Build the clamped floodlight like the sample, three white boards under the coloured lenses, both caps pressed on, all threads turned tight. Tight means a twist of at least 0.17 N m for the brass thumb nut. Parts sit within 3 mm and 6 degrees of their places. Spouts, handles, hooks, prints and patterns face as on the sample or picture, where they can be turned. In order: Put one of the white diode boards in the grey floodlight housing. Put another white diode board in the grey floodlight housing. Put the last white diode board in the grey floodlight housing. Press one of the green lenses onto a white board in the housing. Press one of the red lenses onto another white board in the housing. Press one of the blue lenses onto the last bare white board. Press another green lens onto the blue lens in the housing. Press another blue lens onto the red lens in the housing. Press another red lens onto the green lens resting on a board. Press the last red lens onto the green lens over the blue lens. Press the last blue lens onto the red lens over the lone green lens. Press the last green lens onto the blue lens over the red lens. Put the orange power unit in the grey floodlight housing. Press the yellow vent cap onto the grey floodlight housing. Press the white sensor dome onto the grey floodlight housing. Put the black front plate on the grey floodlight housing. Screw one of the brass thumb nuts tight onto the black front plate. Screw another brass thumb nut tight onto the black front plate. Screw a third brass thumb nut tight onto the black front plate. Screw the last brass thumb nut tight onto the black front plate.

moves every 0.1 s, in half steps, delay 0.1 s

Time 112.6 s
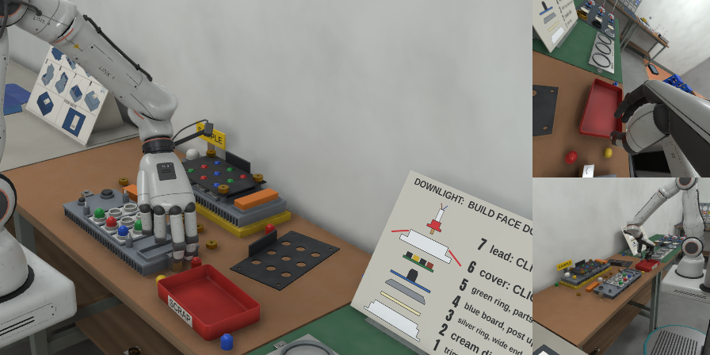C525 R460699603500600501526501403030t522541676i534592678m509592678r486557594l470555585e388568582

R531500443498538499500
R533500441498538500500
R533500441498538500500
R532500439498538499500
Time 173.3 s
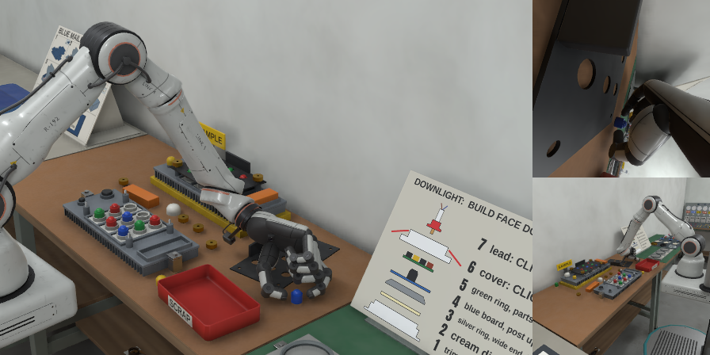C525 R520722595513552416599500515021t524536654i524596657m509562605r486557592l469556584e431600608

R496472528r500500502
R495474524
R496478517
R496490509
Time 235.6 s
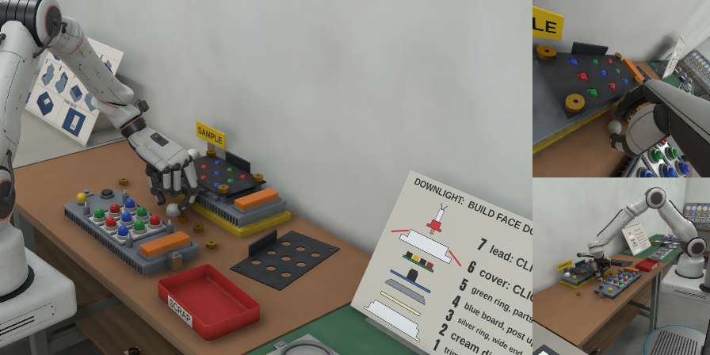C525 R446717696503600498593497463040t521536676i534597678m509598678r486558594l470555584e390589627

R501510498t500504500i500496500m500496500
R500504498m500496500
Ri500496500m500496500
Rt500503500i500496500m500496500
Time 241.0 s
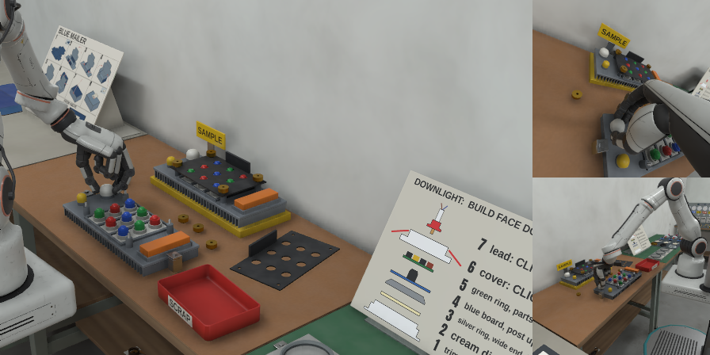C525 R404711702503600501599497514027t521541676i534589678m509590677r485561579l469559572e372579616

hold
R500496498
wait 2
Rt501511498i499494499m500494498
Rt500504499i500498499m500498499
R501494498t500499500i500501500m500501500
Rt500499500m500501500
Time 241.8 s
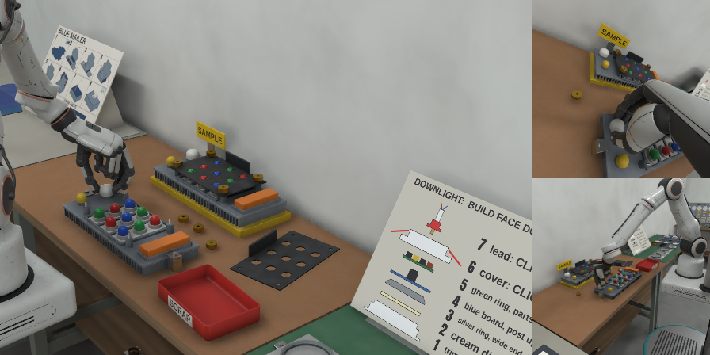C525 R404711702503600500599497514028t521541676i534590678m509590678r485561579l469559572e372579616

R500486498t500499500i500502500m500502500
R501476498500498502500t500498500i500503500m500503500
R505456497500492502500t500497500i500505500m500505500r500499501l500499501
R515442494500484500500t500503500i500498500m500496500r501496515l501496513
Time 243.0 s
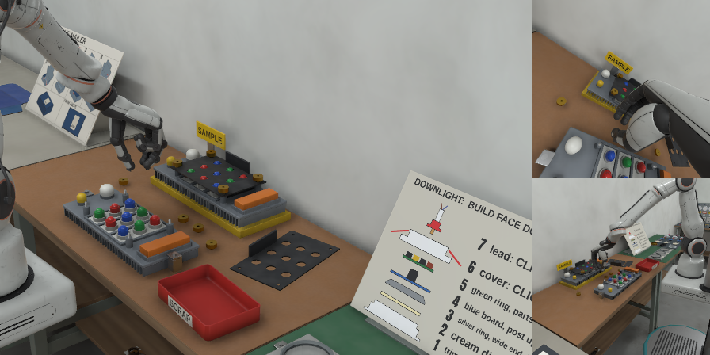C525 R427692697501600500581499558017t522548675i533587677m509585677r486557592l470555583e380569593

R549496480502472500500t500498501i501500501m500502501r500500501l500500501
R537496485502480500500t500499500i500501500m500501500r500500501l500500501
R530498487500482500500t499493502i500503501m500504501r500500503
R530498487500482500500r500500501l501500501
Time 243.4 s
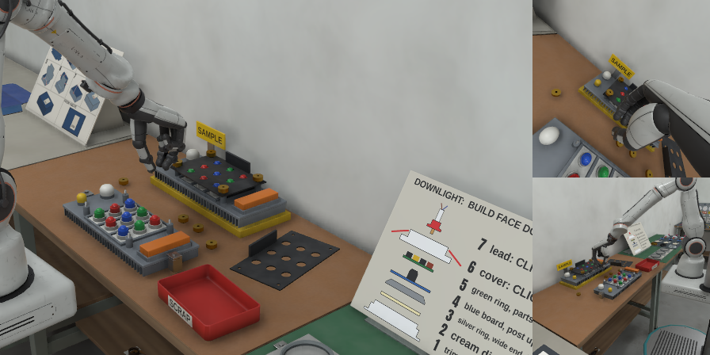C525 R438692693501600501566499575015t522549676i533586678m509586677r486557592l470555584e383568589

R528498487502482500500r500500501l501500501
R526498488502484500500
R524498488500486500500
R524498488500486500500
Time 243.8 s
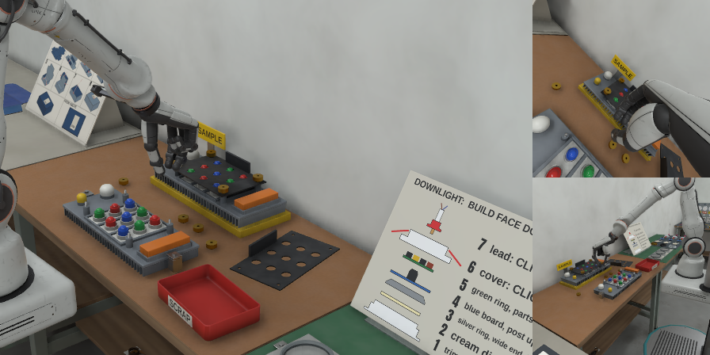C525 R444692691501600501556499583019t521546676i533587678m509587677r486557594l470555585e386569589

R522498488500486500500
R523498486500484500500
R527498483500482500500
R527498485502480500500
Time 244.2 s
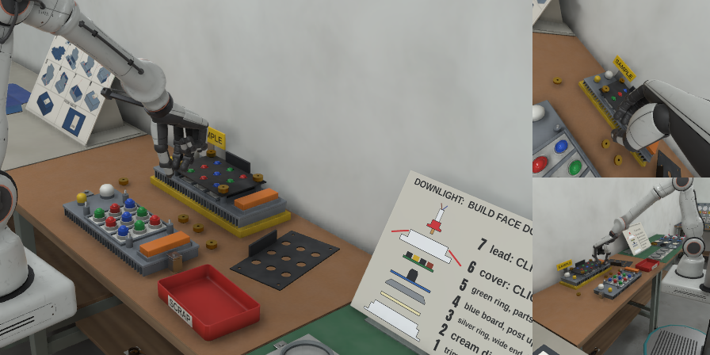C525 R449692689501600501546499589020t521546676i533587678m509587677r486557594l470555585e388569589

R529498485502478500500
R538498478500474500500
R549498472500466500500
R554498468500462500500
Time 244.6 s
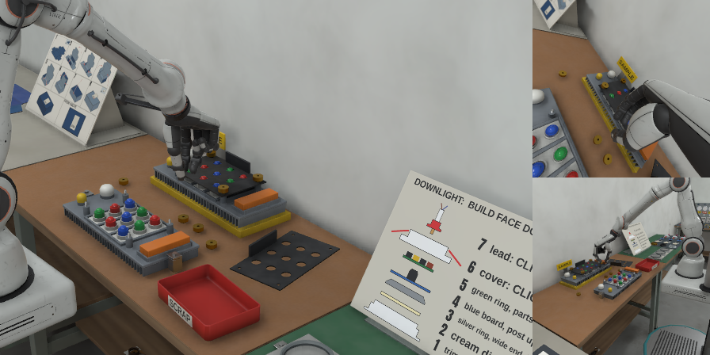C525 R456692685501600501530499595020t521546676i533587678m509587677r486557594l470555585e393570590

R554500466500462500500
R551500465500464500500
R551500465500464500500
R551500463500464500500
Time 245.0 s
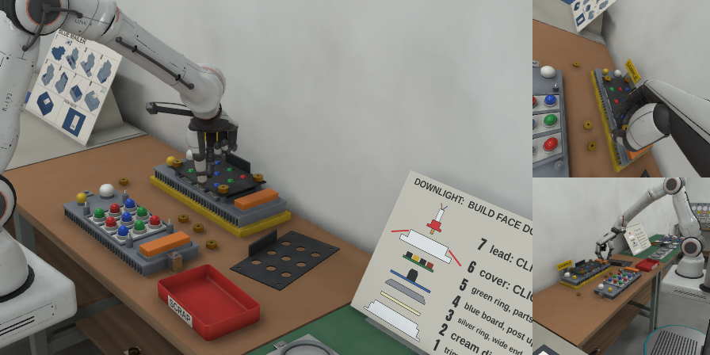C525 R468692679501600501502499600020t521546676i533587678m509587677r486557594l470555585e403574592

R552502461498462500500
R552504459498462500500
R551504457498462500500
R549506455498464500500
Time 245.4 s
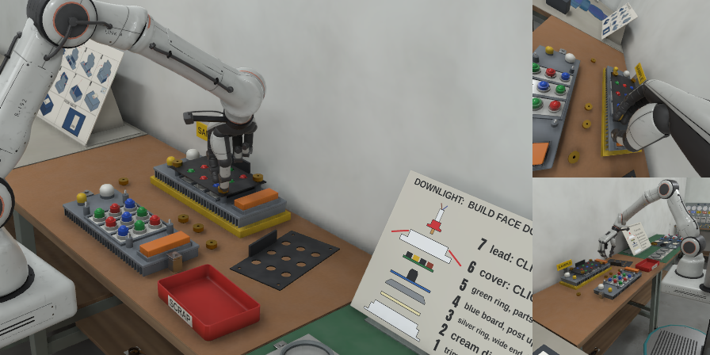C525 R479692671500600501473499596020t521546676i533587678m509587677r486557594l470555585e415580593

R551510455498464500500
R550516453498464500500
R550520451498464500500
R549530449498462499500
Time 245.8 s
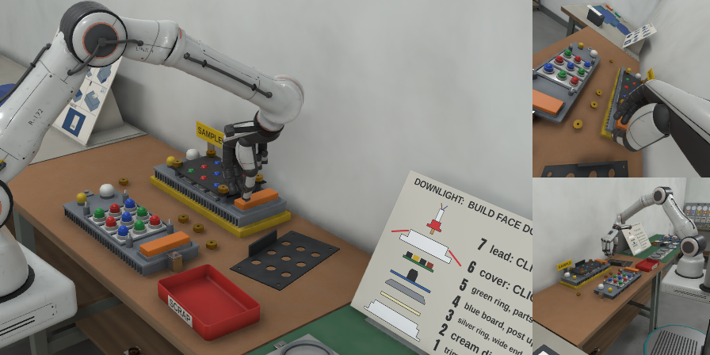C525 R491694661500600501448499585020t521546676i533587678m509587677r486557594l470555585e428589594

R545540450496464499500
R534550461496468501500
R522552472498474499500
R509544485498482499500
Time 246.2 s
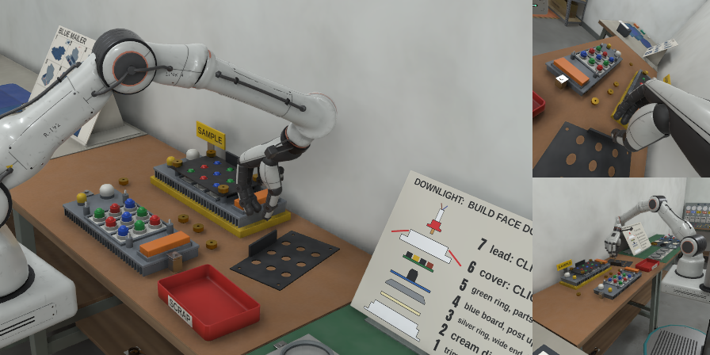C525 R501702651500600501427499568020t521546676i533587678m509587677r486557594l470555585e440602596

R501526496498490499500
R498512500
hold
hold
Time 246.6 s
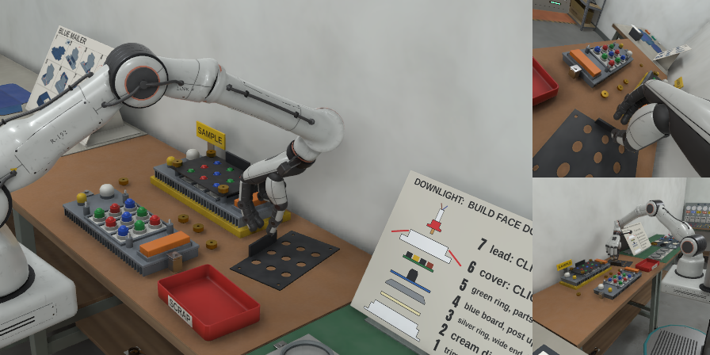C525 R502709649500600500421500561020t521546676i533587678m509587677r486557594l470555585e443607597

hold
hold
R496500501
hold
hold
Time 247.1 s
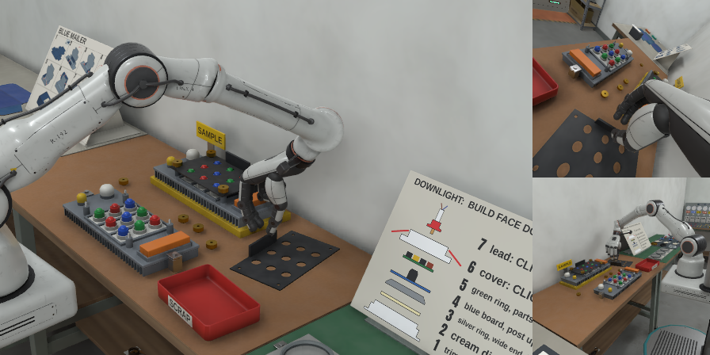C525 R502709649500600500421501561020t521546676i533587678m509587677r486557594l470555585e443607597

hold
R498508499
R498522499
R498530499
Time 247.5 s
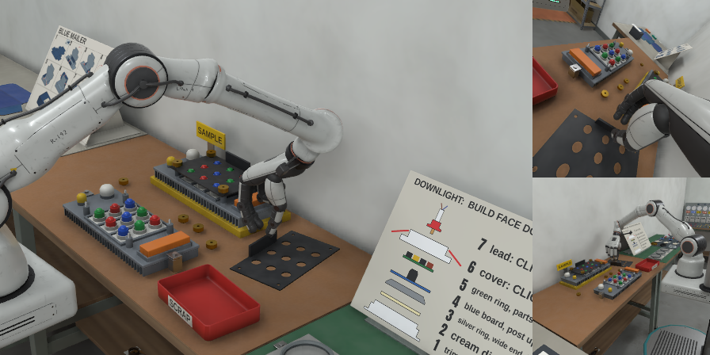C525 R502711649501600500421501561020t521546676i533587678m509587677r486557594l470555585e443607597

R500532498
R500526498
R498520499t500502500i500498500m500498500
R498510500t500505500i500495500m500496500
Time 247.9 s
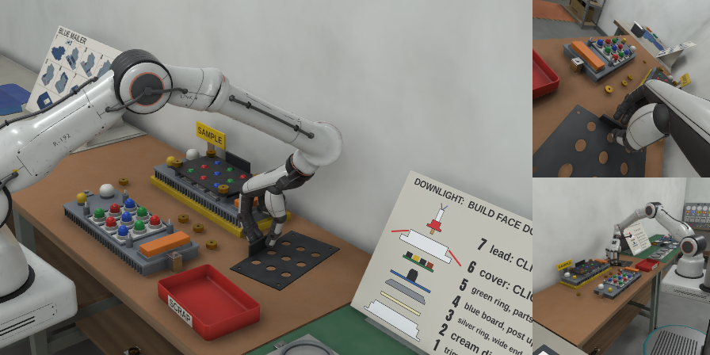C525 R502718649500600499421501561020t521546676i533587678m509587677r486557594l470555585e445610598

R498506500
Rt500504500i500495500m500496500
Rt500504500i500495500m500496500
Rt500504500i500495500m500496500
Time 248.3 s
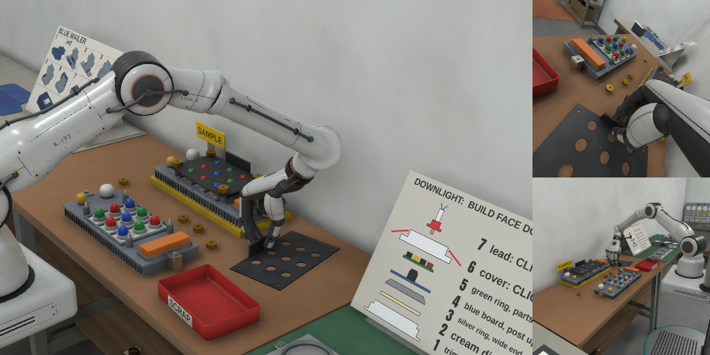C525 R502719649500600500421501561009t521551676i533582678m509583677r486557594l470555585e445611598

Rt500504500i500495500m500496500
Rt500504500i500495500m500496500
Rt500499500i500500499m500496500
Rt500505498i499497498m500499499l500500499
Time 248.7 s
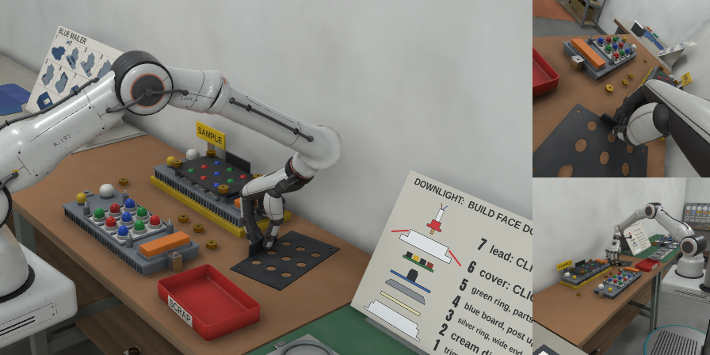C525 R502719649500600500421501561003t521554677i534578679m509578678r486557594l470555585e445611598

Rt501515495i498493497m500496497r500501496l500500497
Rt502524491i498489496m499492495r500500496l501500496
Rt503525491i498488496m499490495r500500496l501501496
Rr500500496l501501496
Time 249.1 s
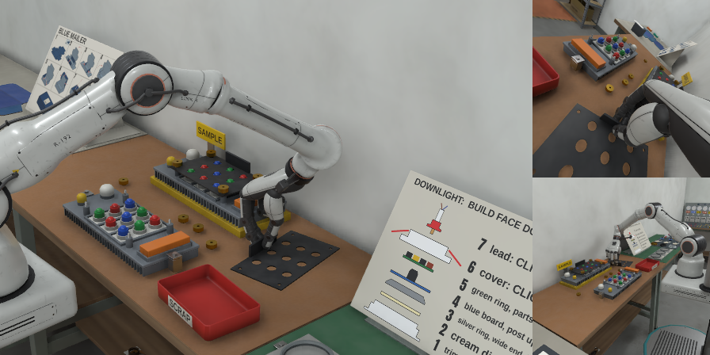C525 R502719649500600500421501561001t521556676i533577678m509578677r486557590l470556582e445611598

R498488499r500500496l501501496
R498474499500502500500r500501496
R496456501500510500500r500501496l500501497
R491444504500518500500
